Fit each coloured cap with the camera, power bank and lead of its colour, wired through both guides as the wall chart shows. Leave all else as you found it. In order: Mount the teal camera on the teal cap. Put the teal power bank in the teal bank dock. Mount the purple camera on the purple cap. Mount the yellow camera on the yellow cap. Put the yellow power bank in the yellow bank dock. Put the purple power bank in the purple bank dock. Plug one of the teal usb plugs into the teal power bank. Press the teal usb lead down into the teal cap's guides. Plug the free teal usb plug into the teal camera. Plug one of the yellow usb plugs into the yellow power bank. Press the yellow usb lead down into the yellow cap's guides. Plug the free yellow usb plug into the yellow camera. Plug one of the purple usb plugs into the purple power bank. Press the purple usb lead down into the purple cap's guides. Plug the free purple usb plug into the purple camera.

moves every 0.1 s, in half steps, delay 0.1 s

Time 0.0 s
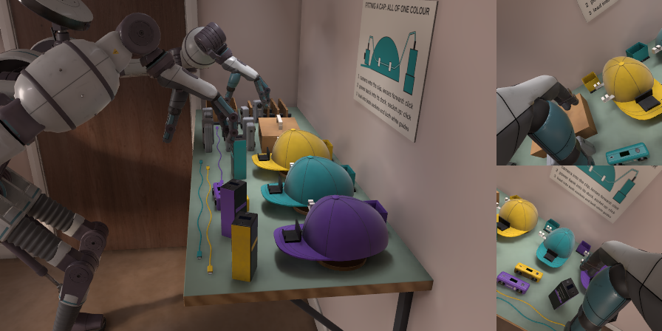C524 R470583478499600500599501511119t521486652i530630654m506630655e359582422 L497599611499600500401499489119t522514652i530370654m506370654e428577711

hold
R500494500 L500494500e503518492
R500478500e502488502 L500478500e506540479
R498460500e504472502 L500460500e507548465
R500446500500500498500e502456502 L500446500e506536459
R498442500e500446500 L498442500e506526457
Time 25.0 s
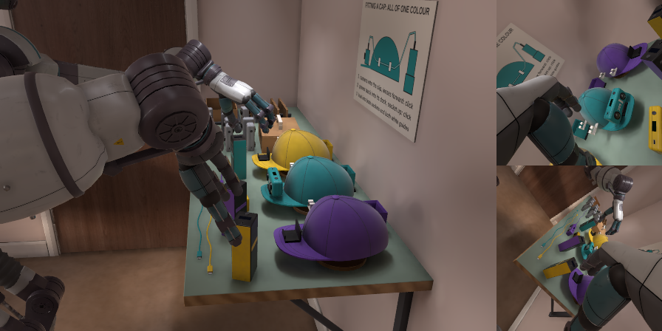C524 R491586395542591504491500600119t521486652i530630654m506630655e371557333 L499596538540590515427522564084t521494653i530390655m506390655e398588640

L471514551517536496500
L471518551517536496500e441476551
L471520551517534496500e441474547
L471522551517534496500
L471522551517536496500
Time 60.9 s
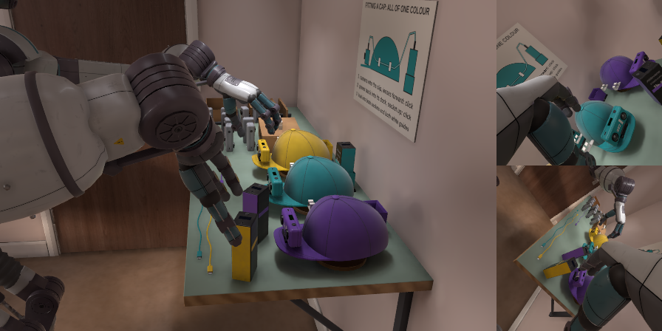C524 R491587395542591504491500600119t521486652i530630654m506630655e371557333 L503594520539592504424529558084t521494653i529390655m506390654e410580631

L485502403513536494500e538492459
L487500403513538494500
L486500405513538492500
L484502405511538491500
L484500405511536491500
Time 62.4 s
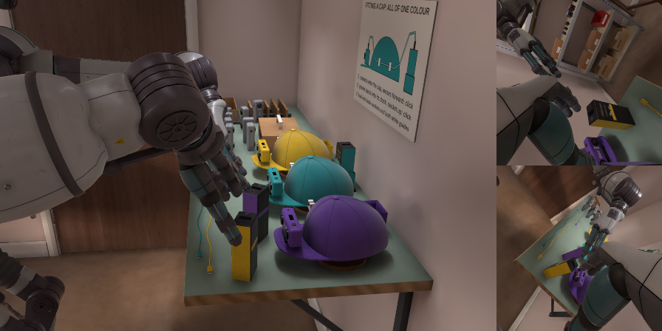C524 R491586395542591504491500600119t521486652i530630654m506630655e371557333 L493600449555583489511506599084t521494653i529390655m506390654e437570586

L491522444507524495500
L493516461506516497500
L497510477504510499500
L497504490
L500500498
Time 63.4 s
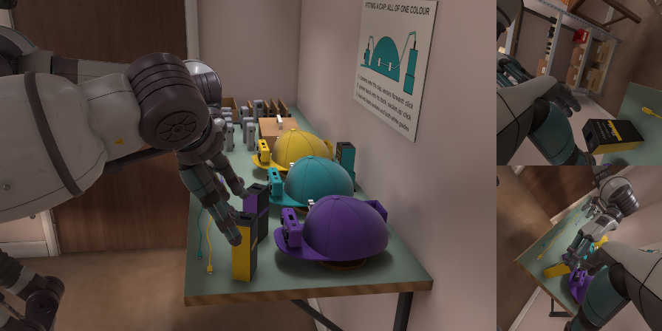C524 R490586395542591504491500600119t521486652i530630654m506630655e371557333 L492609438555582485527500596081t521492653i529390655m506391654e439573577

L514550500i500503500m500502500e496522497
L510540497e499514496
L508526497
L504514499
hold
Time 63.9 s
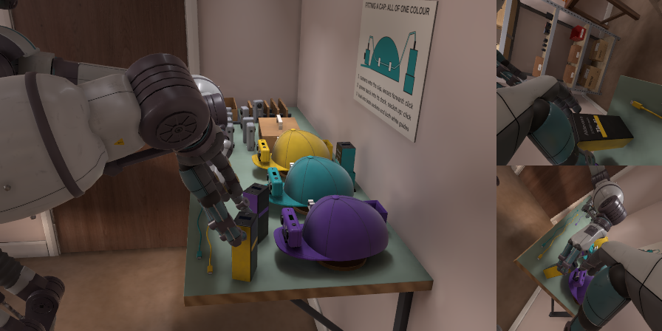C524 R491586395542591504491500600119t521486652i530630654m506630655e371557333 L494617437556582485526500596077t521491653i529393654m506392654e438577576

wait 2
Lt500496500i500504500m500503500
Lt500494500i500505500m500505500
Li500505500
Lt500495500i500505500m500505500
Lt500495500i500505500m500505500
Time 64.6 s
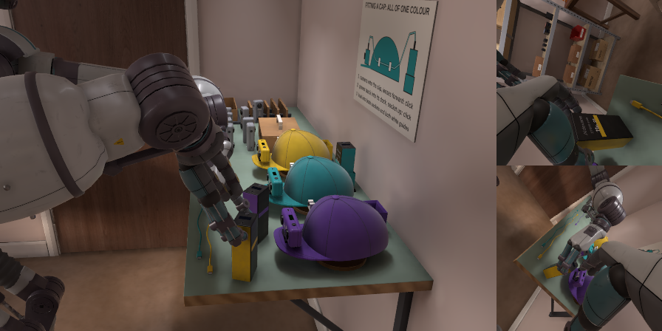C524 R491586395542591504491500600119t521486652i530630654m506630655e371557333 L494617437556582485526500596068t521485653i529398654m506397654e438577576

Li500505500m500505500
Lt500496500i500505500m500505500
Lt500497500i501505500m500505500
Lt500497500i501505500m500505500
Lt500501500i500501500m500499500
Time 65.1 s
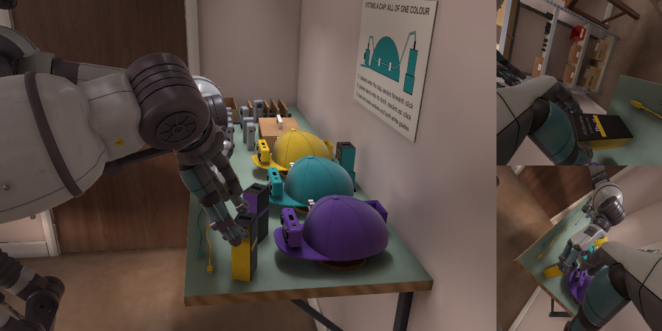C524 R491586395542591504491500600119t521486652i530630654m506630655e371557333 L494617437556582485526500596056t521480653i530404655m506404654e438577576

Lt501490499i500506499m500502499
Lt501479497i499512498m500505499
Lt502472495i500518497m500509498
hold
Lt502472494i500520496m500511498
hold
L501486506
L506462519500498502500
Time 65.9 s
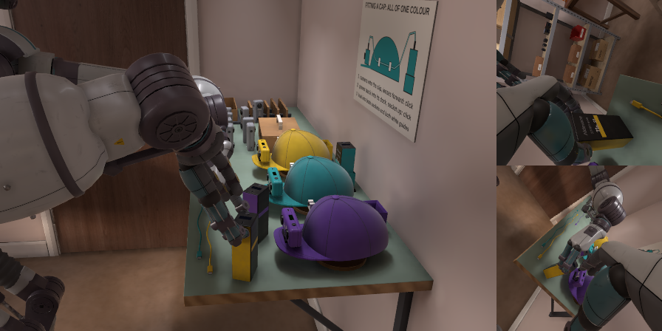C524 R491587395542591504491500600119t521486652i530630654m506630655e371557333 L494617438555582485526500596052t522478653i530406654m506405654e438577576

L515438536
L519424553498496500500
L525428570500496500500
L532430581500494500500e488462557
L538432590500494500500e486460559
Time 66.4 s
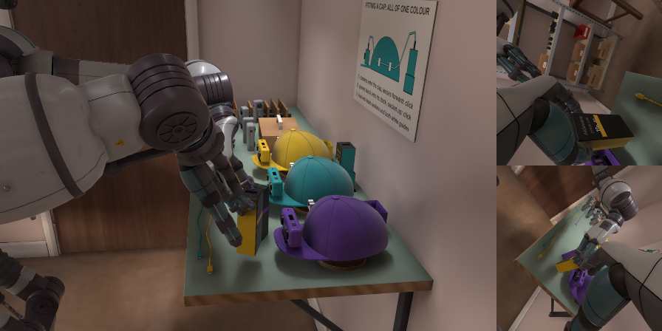C524 R491586395542591504491500600119t521486652i530630654m506630655e371557333 L499603449555582486524500597052t522478653i530406654m506405654e437570586

L538432592500494500500e484464556
L536432592500494500500e483468554
L536434592502494500500e481470552
L536434592502494500500e481470548
L538438594500492500500e482474544
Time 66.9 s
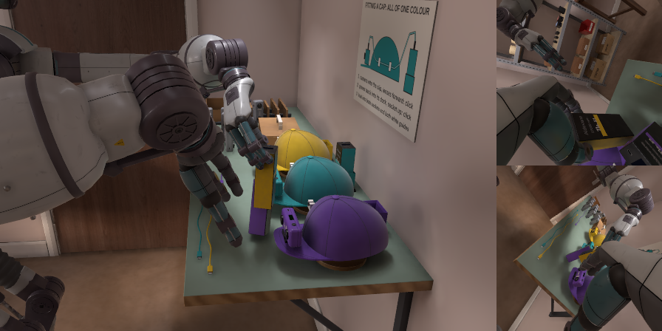C524 R491586395542591504491500600119t521486652i530630654m506630655e371556333 L509587472556582489519500598052t523478653i530406654m506406654e432562600

L538448594500492500500e480478546
L539460598500494498500e478484545
L542474607502494498500t496472494m501509498e476490547
L542484607502494500500e476496543
L544492607502492500500e479500538
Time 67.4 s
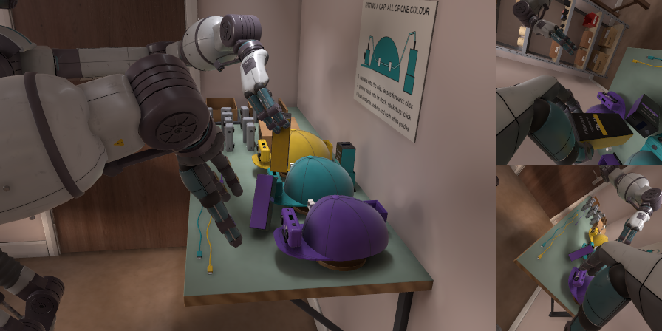C524 R491587395542591504491500600119t521486652i530630654m506630655e371557333 L519577497557582492514501599052t523478653i530406654m506406655e427560611

L544494605e477502537
L542496607500494500500e479502534
L542498609500492500500e477506533
L542496609500492500500e480502530
L544498609502494498500e482496526
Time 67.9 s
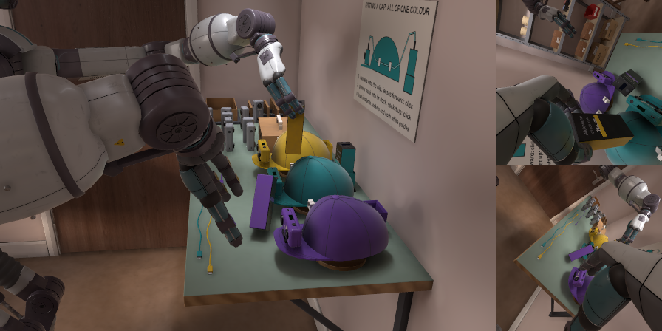C524 R491586395542591504491500600119t521486652i530630654m506630655e371557333 L531576524557582495508501600052t522478653i530406654m506405655e421561620

L544500609502494500500e485498520
L544496607500492500500e488498517
L542496607500492500500e490498513
L542498607e493496509
L542496609500494498500e497494506
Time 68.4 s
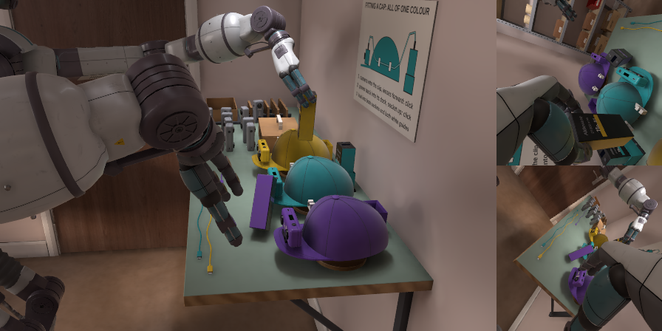C524 R491587395542591504491500600119t521486652i530630654m506630655e371557333 L543577553557582498503501600052t521478653i530406654m506405655e419560624

L542496609500492498500e500494502
L544496609502492498500e505490495
L544498607502494500500e510484485
L543502603502494500500e515484480
L540510596500492500500e515486480
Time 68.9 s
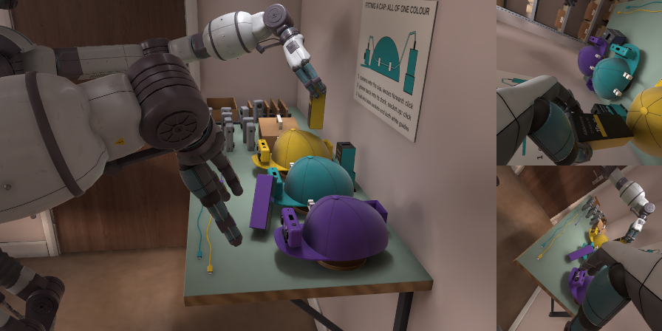C524 R491586395542591504491500600119t521486652i530630654m506630655e371557333 L553577578557582500498501600052t521478653i530406654m506405655e421558621

L535526587502492498500t501472493
L532544579502492498500
L526558562502494498500
L520564545502494500500
L514556532
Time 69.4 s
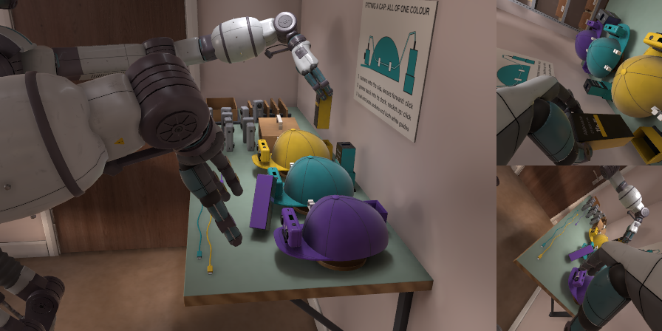C524 R491587395542591504491500600119t521486652i530630654m506630655e371557333 L562588598557582503493501600052t522478653i530406654m506405655e424560616

L510542519500496498500
L505524511
hold
L498498502502500500500
hold
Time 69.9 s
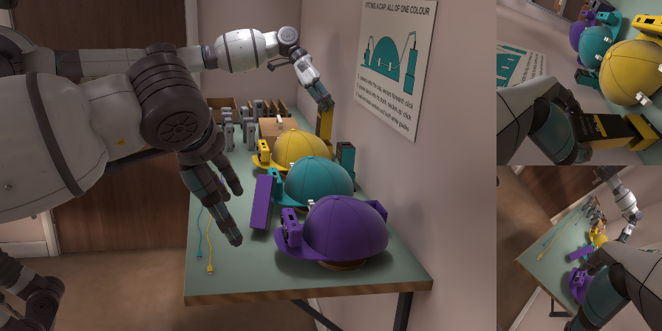C524 R491586395542591504491500600119t521486652i530630654m506630655e371557333 L564596602557582505491501600052t522478653i530406654m506405655e425563614

hold
L498496498
hold
L498502500498498498500
L496514501497498494500
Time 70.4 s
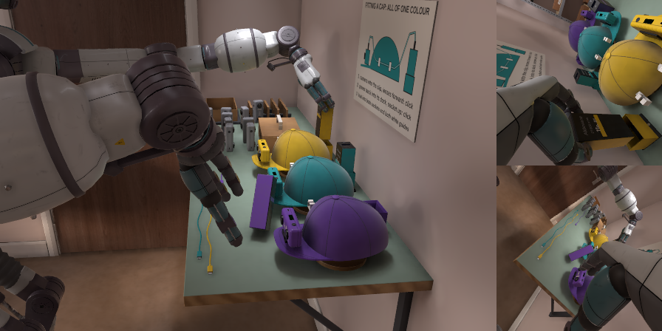C524 R491587395542591504491500600119t521486652i530630654m506630655e371557333 L564596602557582505491500600052t522478653i530406654m506405655e425563615

L496524501497498492500
L496524501e483520522
L498518498
L498518498502500498500
L499516494
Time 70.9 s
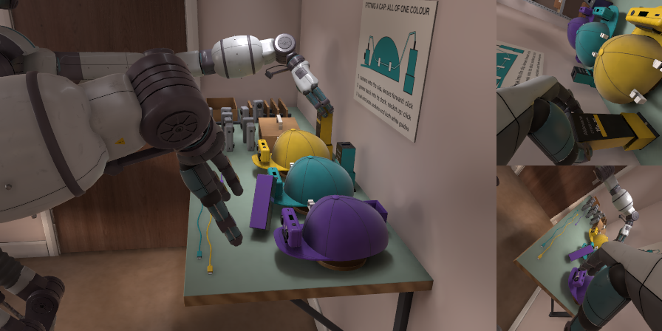C524 R491586395542591504491500600119t521486652i530630654m506630655e371557333 L563602603560580505489502599052t522478653i530406654m506405655e422568619

L499512496504500501500t502472494
L499506496
hold
L498498500
L498496500
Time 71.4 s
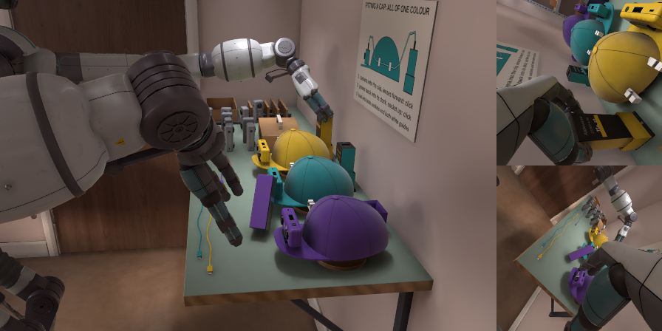C524 R491587395542591504491500600119t521486652i530630654m506630655e371557333 L563605602560580507489499599052t522478653i530406654m506405655e422569619

hold
hold
hold
L498494498
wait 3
L498516498500500498500t503466492i499522496m500512497
L498536498t504455486i499530492m500516495
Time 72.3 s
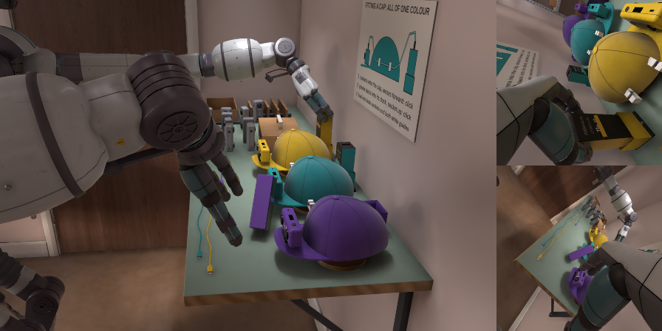C524 R491587395542591504491500600119t521486652i530630654m506630655e371557333 L563605602560580507489499599052t522478653i530406654m506406655e421569619

L498550500t505453485i499531492
L500542500t505451484i499533491m500518495
L500534500
L498528498
L498522498
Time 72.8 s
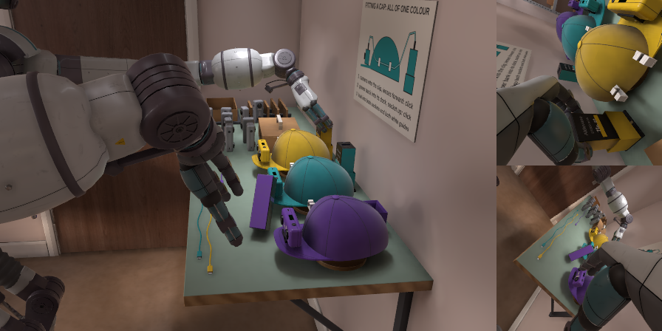C524 R491587395542591504491500600119t521486652i530630654m506630655e371557333 L564616602560579507489499599051t522478653i530407655m506406655e421575618

L498528500
L500538500e500510498
L502546500
L502550500
L502554500
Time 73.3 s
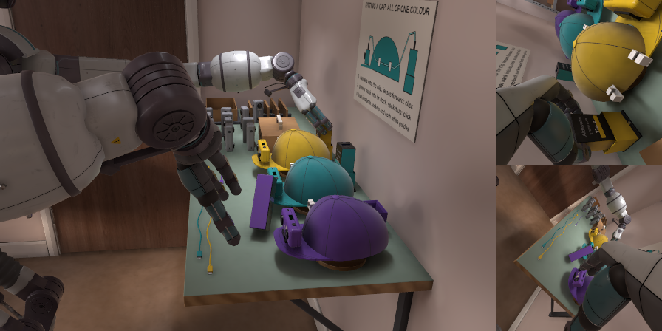C524 R490586395542590504491500600119t521486652i530630654m506630655e371556333 L563617602562578507488500599051t518478653i529408655m505406655e420576619

hold
hold
hold
L502524500502502502500t504474495i501517497m501509498
L498498498500500500500t501500500i500501500m500501500
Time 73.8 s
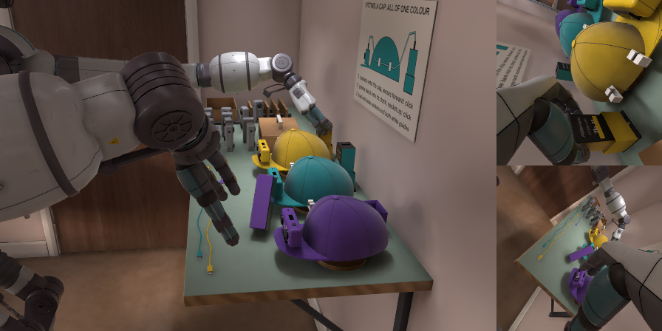C524 R489586394542590504491500600119t521486652i530630654m506630655e371556333 L563617602562578507488500599051t517478653i528408655m505406655e420576620

L498494498t500501500i500499500m500499500
L498494500
Lt500499500i500499500m500499500
Lt500499500i500499500m500499500
Lt500503500i500495500m500495500
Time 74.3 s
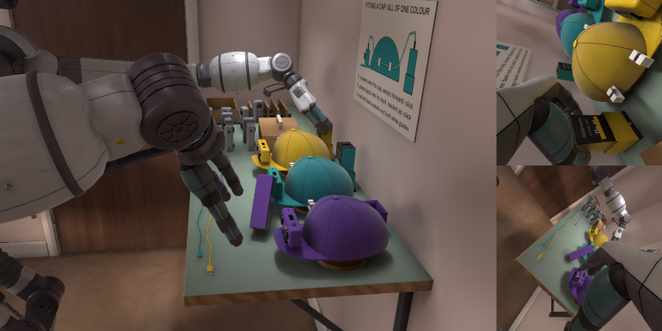C524 R491586395542591504491500600119t521486652i530630654m506630655e371556333 L563616602562578507488500599057t517482653i528406655m505405655e419576621

Lt502506500i501492500m500492500
Lt504509500i501490500m501490500
L502504502t504505500i501494500m501494500
Lt503501500m501498500
Li501500500
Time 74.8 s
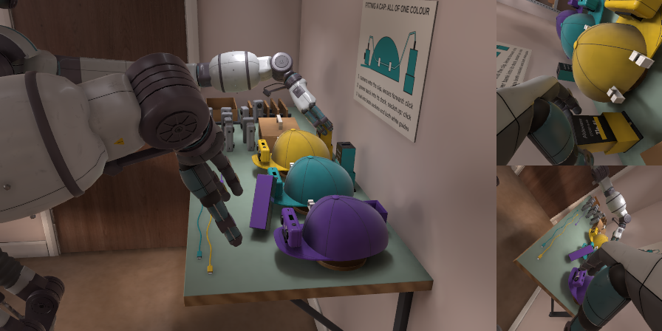C524 R491586395542591504491500600119t521486652i530630654m506630655e371556333 L563616602562578507488500599074t520490653i529396655m505395655e419576621

hold
hold
R496508544498510498500t500502501i500498501m500497500 L486478500
R492516588499518496500t500506501i500494501m500494500 L470456500
R486518617499522494500t500509501i500491501m500491500 L453444504e458484559
R486514617499522492500t500510501i500490500m500489500 L442452512500500502500e456484561
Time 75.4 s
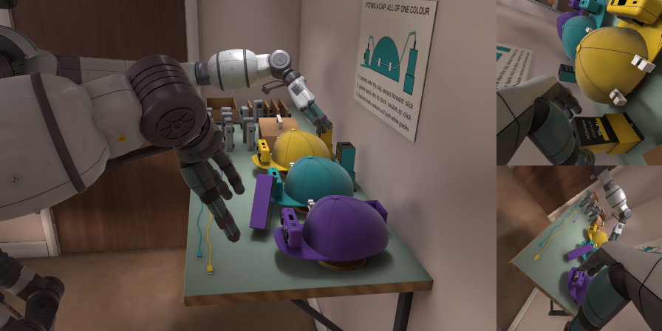C524 R490589405544590500499501600114t522491653i530625655m506626654e372557334 L559611602562578508488500599073t521489653i530396655m506395655e414575627

R489516616499522492500t500511500i500490500m500489500 L431460519499502504500e443486565
R491514616499522494500t500510500i500490500m500489500 L420464524499502506500
R491514616501522494500t500511501i500494501m500496500e544496518 L405474532499502508500
R489512616501522492500t500501500i500501500 L396476539497502510500
R487512615499520492500t500501500i500499500m500498500 L389478544497502510500
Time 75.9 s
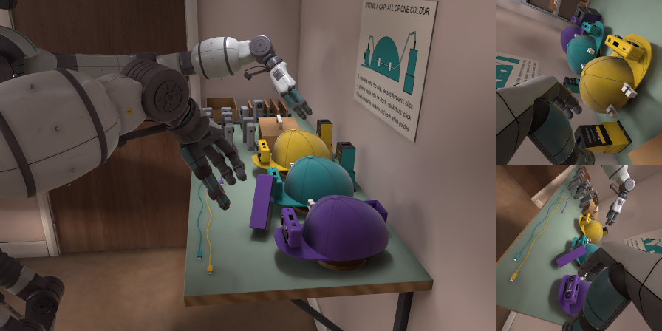C524 R488592432547587489519502598085t522506654i530611655m506612654e381557337 L540601607559580508488499599073t521489653i530396655m506395655e397572645

R487518615499520494500t500512500i500492500m500494500 L389478542497502510500e413488563
R491524612499522494500t500499500i500501500m500499500 L392478540499502510500e411482559
R494530608501522492500t500498500i500500499m500499500 L392480540498502512500e412480553
R492536606499522492500i500503499m500502500 L392480540498502512500
R490536602499522494500 L391478542497502510500
